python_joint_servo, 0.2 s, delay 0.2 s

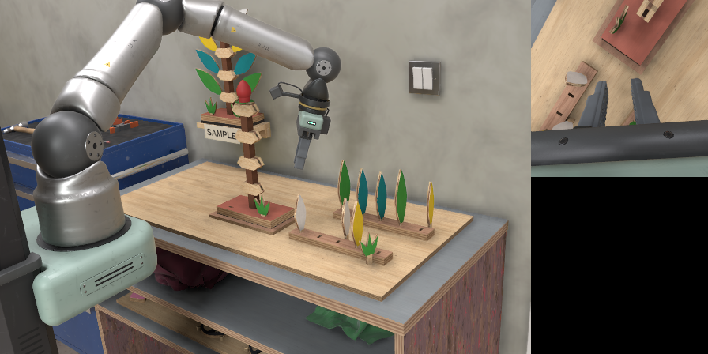R joints -22 57 -60 93 54 80 -2, 542 -102 169, -18 22 -96, 77 63 0, 26. Torso joints 559. Base. Camera -467 -902 593, 70 63 -33, 65 -76 -8
arm.servo_j([-0.383, 0.992, -1.040, 1.619, 0.934, 1.396, -0.033])
arm.gripper.move(0.026)
torso.move(0.559)
base.move(0.000, 0.000, 0.000)

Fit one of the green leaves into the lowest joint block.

arm.servo_j([-0.380, 0.965, -1.044, 1.544, 0.845, 1.330, -0.221])
